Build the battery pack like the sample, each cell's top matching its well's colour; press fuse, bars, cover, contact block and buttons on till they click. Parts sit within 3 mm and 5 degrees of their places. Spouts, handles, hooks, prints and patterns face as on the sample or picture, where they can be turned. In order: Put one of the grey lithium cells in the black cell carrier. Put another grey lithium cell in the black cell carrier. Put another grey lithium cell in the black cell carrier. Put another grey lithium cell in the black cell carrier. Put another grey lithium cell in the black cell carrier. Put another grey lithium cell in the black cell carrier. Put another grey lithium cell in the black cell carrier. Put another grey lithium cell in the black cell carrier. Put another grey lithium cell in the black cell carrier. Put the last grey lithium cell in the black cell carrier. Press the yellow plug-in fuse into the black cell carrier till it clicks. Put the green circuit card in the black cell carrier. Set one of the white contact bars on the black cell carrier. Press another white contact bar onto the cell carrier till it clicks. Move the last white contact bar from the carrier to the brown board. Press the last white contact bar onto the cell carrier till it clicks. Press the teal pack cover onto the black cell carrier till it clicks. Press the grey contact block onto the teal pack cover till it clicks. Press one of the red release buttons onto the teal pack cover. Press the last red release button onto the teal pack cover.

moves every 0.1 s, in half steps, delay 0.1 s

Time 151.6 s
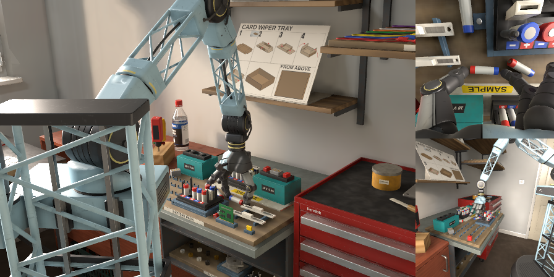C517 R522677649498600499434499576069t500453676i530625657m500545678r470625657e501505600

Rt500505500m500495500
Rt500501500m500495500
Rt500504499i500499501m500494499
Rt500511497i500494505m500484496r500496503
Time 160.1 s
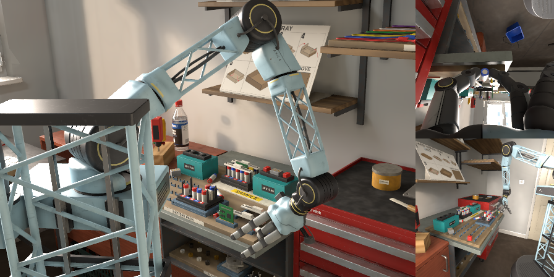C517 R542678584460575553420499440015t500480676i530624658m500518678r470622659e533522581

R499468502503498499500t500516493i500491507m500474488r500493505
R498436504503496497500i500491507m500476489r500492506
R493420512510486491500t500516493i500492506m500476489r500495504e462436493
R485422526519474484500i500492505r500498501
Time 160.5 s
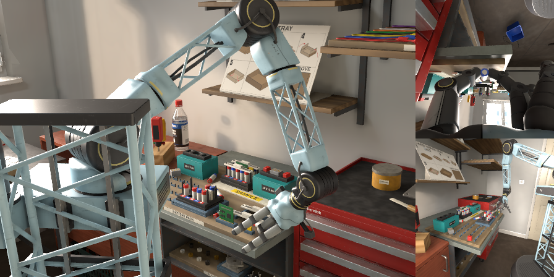C517 R542674584460574554420500439012t500481675i530617663m500516677r470613666e530516579

R480436539528462479500i500492505
R476446544534454475500i500492505r500499500
R474458548537450474500i500492505r500495503
R473466550537450472500i500492505r500493504
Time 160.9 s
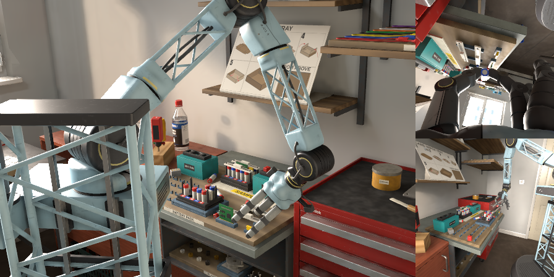C517 R539659591457571556437521425012t500481675i530608669m500516677r470609669e523504577

R473470550535450471500
R473472550535450471500i500496502r500495503
R473476551537450472500r500496502
R474478552537452472500e491494505
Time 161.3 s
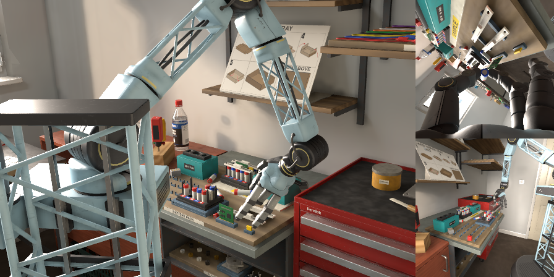C517 R532650602449565557480555419012t500481675i530599675m500516677r470602673e520500575

R473478551537452472500i500499500e488494508
R468480552537452472500i500498500r500498501
R468482552539452473500
R467484554539452473500i500498501r500498501
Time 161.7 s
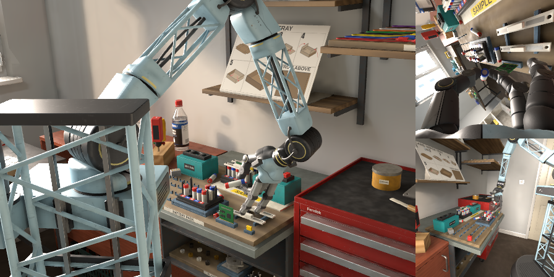C517 R526646612443561555516574435012t500481675i530597675m500516677r470599675e518498576

R463486554539452473500
R459490554539452473500
R457494554541454473500
R457500554541454473500
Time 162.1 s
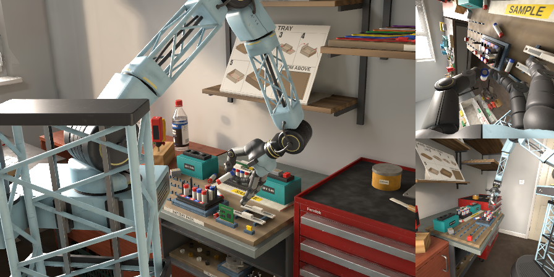C517 R517643625435558549554581476012t500481675i530595676m500516677r470597676e516497578

R455502553541454473500
R452502554543454474500
R452502554543456474500e489508521
R454502555543456474500
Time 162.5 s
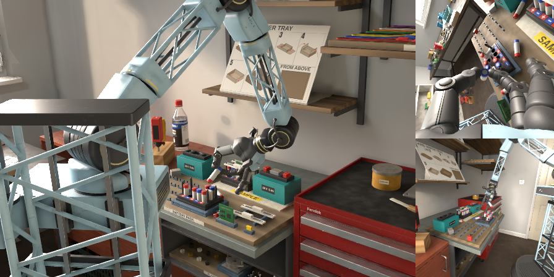C517 R507643637430556544569569522012t500481675i530595676m500516677r470597676e514499581

R454502555543454474500
R457504552541454473500
R463510543541456473500
R469520533539456473500
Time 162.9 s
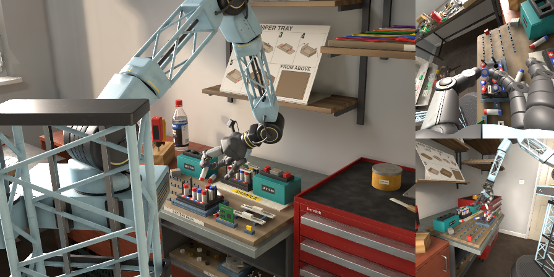C517 R497644648427557537565542564012t500481675i530595676m500516677r470597676e512501586

R485534516536458476500
R497542503531462476500
R505542493523470479500
R506532491518478483500
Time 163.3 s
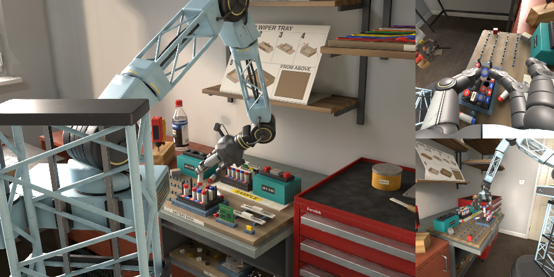C517 R493651652427561530545510589012t500481675i530595676m500516677r470597676e513505589

R504518495508488490500
hold
R500500500
hold
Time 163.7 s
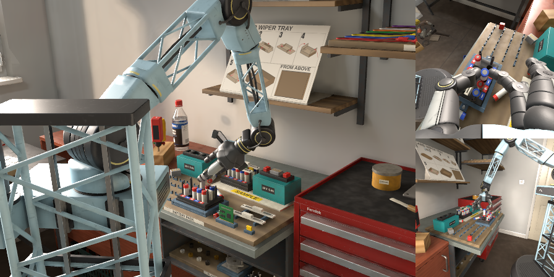C517 R494656651428564527535500594012t500481675i530595676m500516677r470597676e514507590

hold
hold
R500500500501500498500
R500504500502500496500
R500506500500500494500
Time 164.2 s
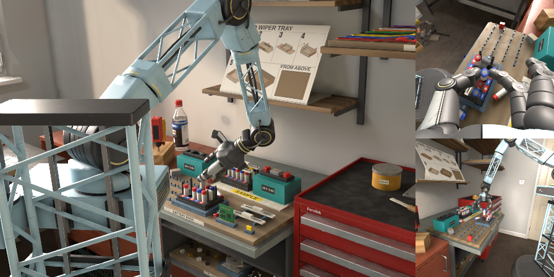C517 R494656651429565527536500593012t500481675i530595676m500516677r470597676e514507590

R500508500500498494500
R498508499500498496500
R500510500
R500510500
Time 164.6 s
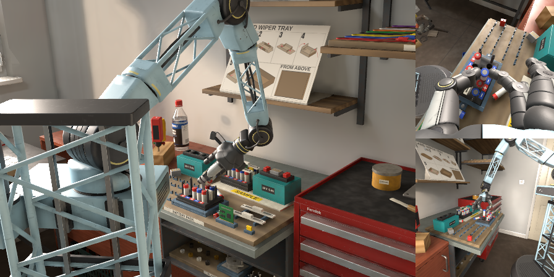C517 R494657651431567527535498594012t500481675i530595676m500516677r470597676e513506590

R500510500
R500508500
R500508500
R500508500
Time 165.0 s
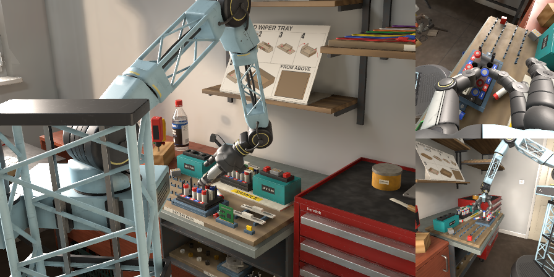C517 R494660651431567527535498594012t500481675i530595676m500516677r470597676e514508591

R500510500e500506506
R501510498e500506506
R498510499e502508505
R500506500e504506502
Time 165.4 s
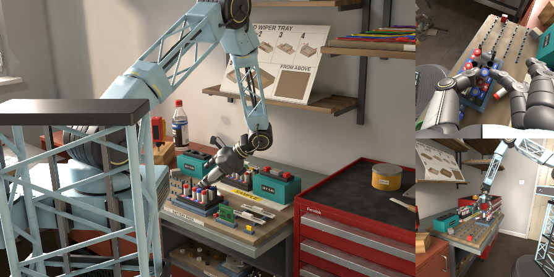C517 R494661651431567527535498594012t500481675i530595676m500516677r470597676e514509592

R500502500e500502500
hold
hold
hold
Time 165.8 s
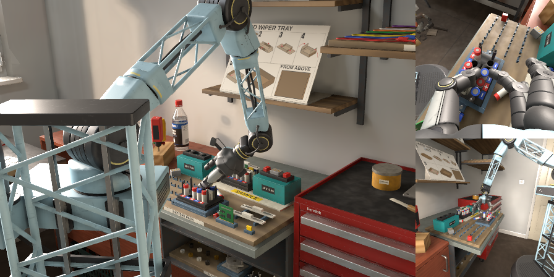C517 R494663651431567527535498594012t500481675i530595676m500516677r470597676e514510592

Rt500508497m500488495
Rt500499500m500499500
Rm500501500
Rt500499500
hold
Rt500499500m500500499
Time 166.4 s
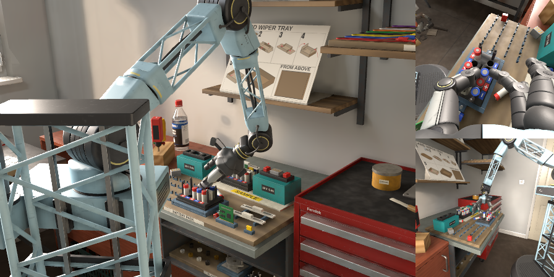C517 R494663651431567527535498594016t500479675i530595676m500518678r470597676e514510592

Rt500498500m500501500
hold
Rm500501500
Ri500505497m500501500r500505497
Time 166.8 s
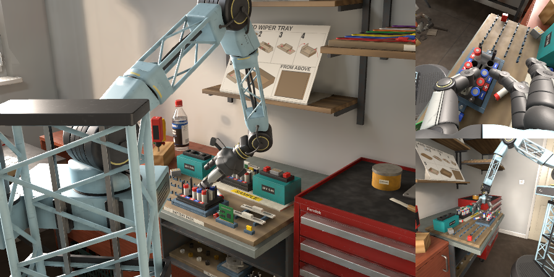C517 R494663651431567527535498594018t500478675i530595676m500519677r470597676e514510592

R500486500501500498500i500517491m500502500r500516491
R501460503501498498500t500499500i500517491r500517490
R505446509501492492500t500496500i500516490m500505500r500516489
R512450518499484482500t500493500i500512491m500508500r500509493
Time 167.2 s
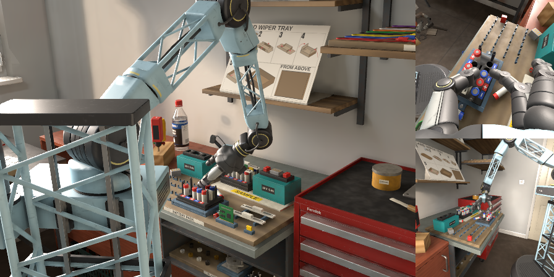C517 R494659651432568527534498594020t500477675i530608670m500521678r470610669e513507591

R518466529498476473500t500490500i500510492m500510500r500510492
R526482537497470464500t500488500i500509492m500511500r500508493
R527498539499464459500t500487500i500506495m500512500
R527512539500460452500t500487500m500512500r500502498
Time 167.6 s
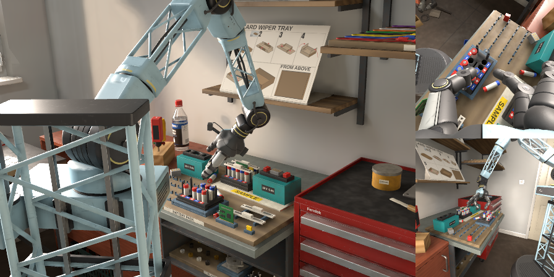C517 R498651656442580516518493598038t500468676i530621660m500530678r470623659e501499594

R524528536499460450500t500487500m500512500r500505496
R517542528499462450500t500489500m500511500r500505496e413504555
R512554518500464452500r500503497e415512556
R508562507501468455500
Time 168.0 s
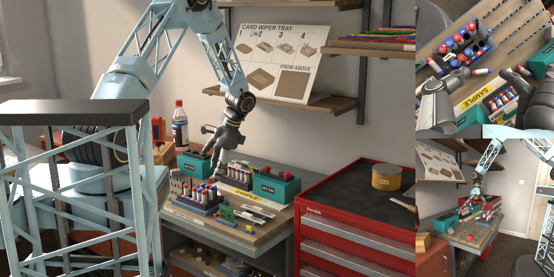C517 R504657663469595503486492599066t500454676i530625657m500544678r470624657e485499604

R506562500501474461500r500501499
R505550498500480468500r500503497
R505534498500486478500
R502516496
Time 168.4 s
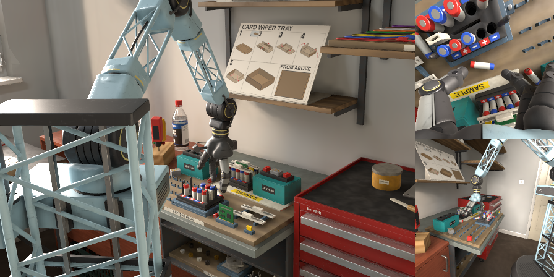C517 R506669664495600500466498594074t500451676i530624657m500548678r470623659e471503613

hold
hold
hold
hold
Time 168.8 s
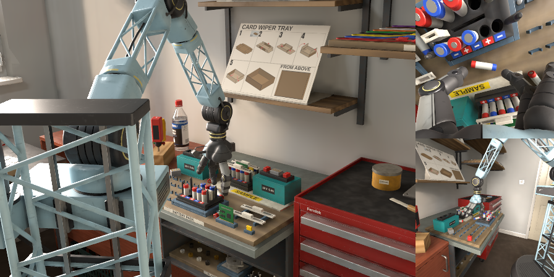C517 R507671664499600500463499593074t500450676i530624657m500548678r470622659e469504614

hold
R500512500
R500524500501502498500
R500530500
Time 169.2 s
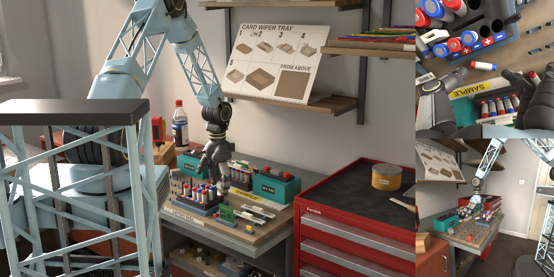C517 R507672664499600500463500593074t500450676i530624657m500548678r470622659e469504614

R500526500t500502500m500498500r500502498
R500518500t500505500m500495500
hold
R501502498t500505500m500495500
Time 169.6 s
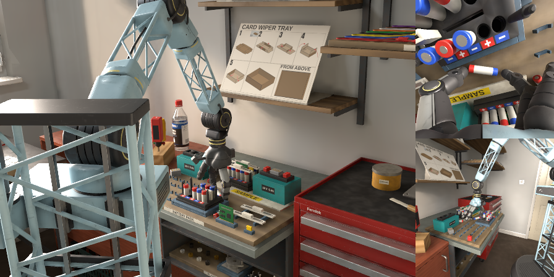C517 R507677664500600500464500593073t500451676i530624657m500547678r470622659e470508617

Rt500505500m500495500
Rt500505500m500495500
Rt500505500m500495500
Rt500503500
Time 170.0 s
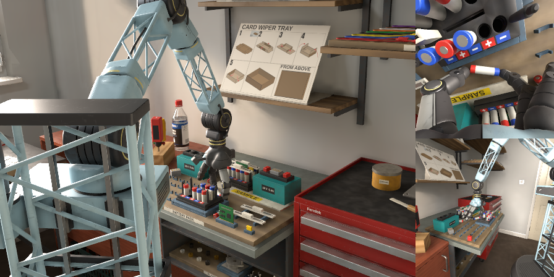C517 R507677663500600500464500593063t500455676i530624657m500541678r470621660e470508617

Rt500510499i500496503m500486498r500500499
R500496500t500517497i500493506m500476494r500496503
R500468500t500519496i500493506m500474493r500493505
R500436494502504501500t500520496i500492506m500473493r500494505
R505418478503518499500i500492506r500496503
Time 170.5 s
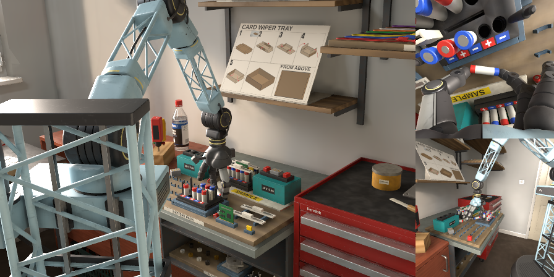C517 R507675664500600500464500593059t500456676i530619662m500539678r470614666e470506616

R510422459503532499500i500492506r500498501
R518440449502546501500i500492505e476448462
R526458441502558501500i500492505r500498501
R527474438502564501500i500493504r500495503
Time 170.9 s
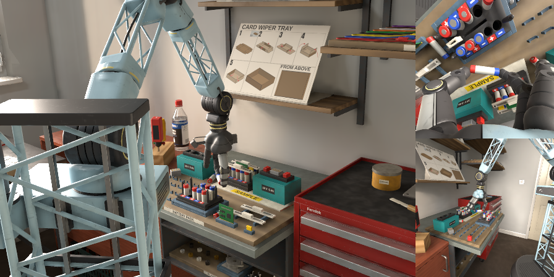C517 R509659656501600503485498599059t500457676i530610669m500539678r470609670e465493607

R524484436500566500500i500492504r500494503
R524490436500568500500
R521494437501568498500i500494503r500496502
R524496436501568498500i500494503r500495502
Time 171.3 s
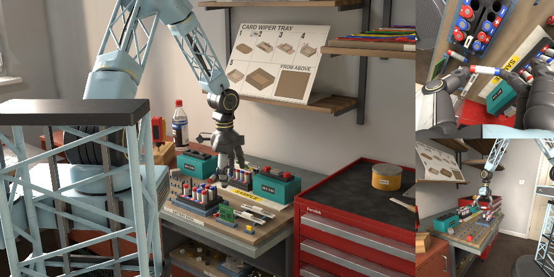C517 R515655643502600503534496594059t500457676i530600674m500539678r470603673e463488602

R522496435500568500500e485496500
R521498437500568500500r500495502
R521498437501568498500r500496502
R522500435501568498500
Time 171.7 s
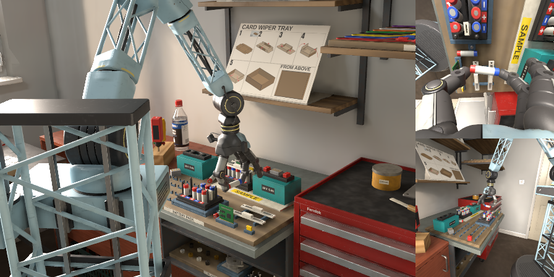C517 R520654629505600502576495565059t500457676i530595676m500539678r470598675e461486601

R524500436501568498500
R523500438500568500500
R521500437500568500500e496508509
R523504438502568501500e502512512
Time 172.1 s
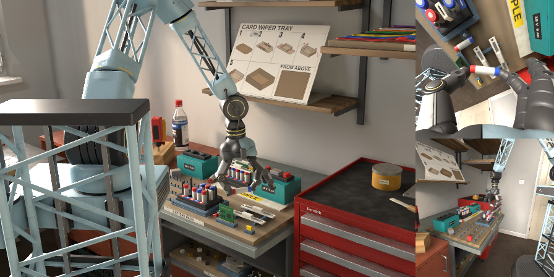C517 R525654616506600501598494518059t500457676i530595676m500539678r470595676e461486601

R525510439502568501500
R529516440500568500500
R529524440499566502500
R531536446500564504500
